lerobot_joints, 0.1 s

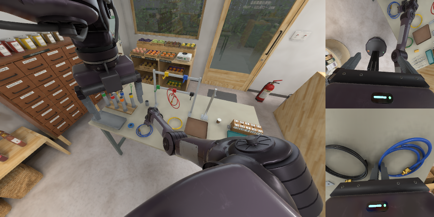R joints 40 -5 23 34 12 -57 126, 658 -237 14, 26 13 -96, -44 90 0, 6. L joints 165 0 -122 97 -42 70 -163, 371 -58 573, 0 0 -100, 0 -100 0, 110. Torso joints 874. Camera 123 -44 787, 59 -37 -72, -53 -85 0
{"right_j1.pos": 39.6, "right_j2.pos": -5.2, "right_j3.pos": 22.7, "right_j4.pos": 33.8, "right_j5.pos": 12.4, "right_j6.pos": -56.6, "right_j7.pos": 126.0, "right_grip.pos": 6, "left_j1.pos": 164.6, "left_j2.pos": -0.1, "left_j3.pos": -121.5, "left_j4.pos": 96.7, "left_j5.pos": -41.9, "left_j6.pos": 70.2, "left_j7.pos": -162.6, "left_grip.pos": 100, "t1.pos": 874.1}

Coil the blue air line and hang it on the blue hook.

{"right_j1.pos": 39.8, "right_j2.pos": -5.2, "right_j3.pos": 22.7, "right_j4.pos": 32.9, "right_j5.pos": 12.3, "right_j6.pos": -56.0, "right_j7.pos": 126.1, "right_grip.pos": 0, "left_j1.pos": 164.6, "left_j2.pos": -0.2, "left_j3.pos": -121.6, "left_j4.pos": 96.6, "left_j5.pos": -41.9, "left_j6.pos": 70.3, "left_j7.pos": -162.7, "left_grip.pos": 100, "t1.pos": 873.8}
